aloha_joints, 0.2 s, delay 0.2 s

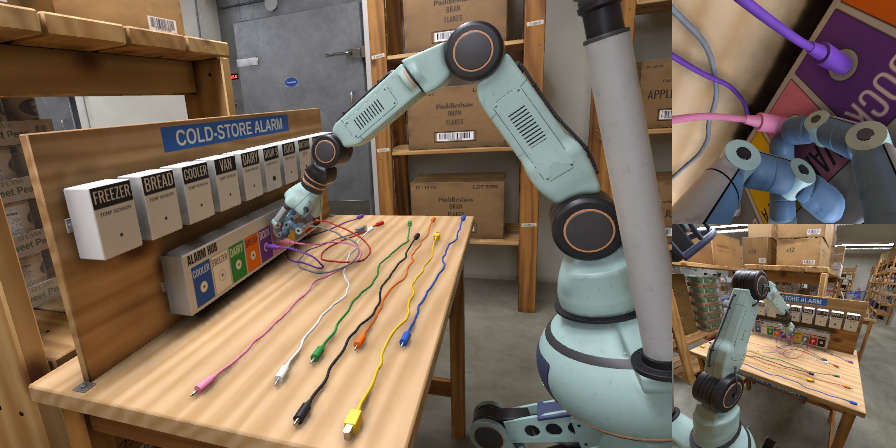R joints 1 12 99 4 19 -6, 619 -8 73, 58 1 -81, 81 2 58, 12, tips 0 27 98, 7 3 139, -8 2 140. Torso joints 81. Base. Camera 103 909 371, 37 -89 -26, -93 -36 -8
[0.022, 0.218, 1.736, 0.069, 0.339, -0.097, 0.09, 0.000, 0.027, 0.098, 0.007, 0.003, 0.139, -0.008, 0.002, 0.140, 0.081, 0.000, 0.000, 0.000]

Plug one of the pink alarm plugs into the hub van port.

[0.022, 0.183, 1.808, 0.077, 0.308, -0.106, 0.07, 0.000, 0.027, 0.099, 0.004, 0.004, 0.138, -0.004, -0.003, 0.137, 0.081, 0.000, 0.000, 0.000]
